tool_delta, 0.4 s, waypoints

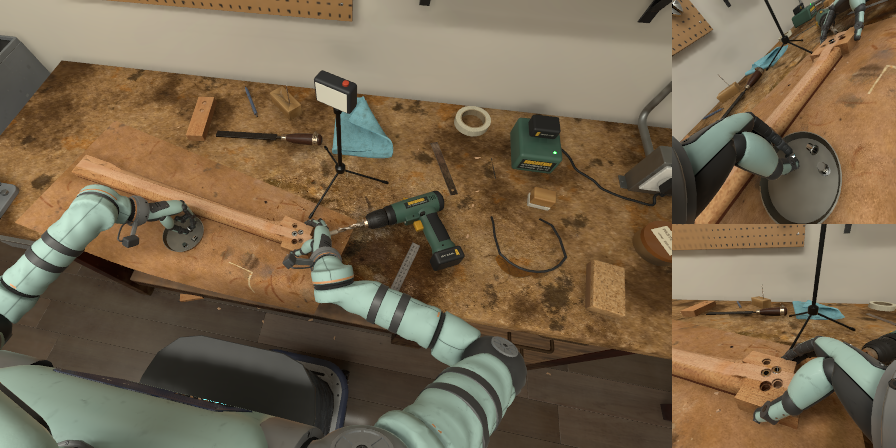R -106 723 332, -64 71 30, 42 -1 91, 67, tips 13 -2 105, 18 78 106, 4 78 106. L -387 734 369, 16 98 -14, -68 0 -73, 0, tips 13 -30 104, 13 -49 105, 5 -37 61. Base. Camera 750, -3 89 45, 100 4 0

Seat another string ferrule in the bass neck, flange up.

R500500500501500500486t501525500i499481500m500490499 L500500502500500499500t500499500i500502500m500500499 B500501500
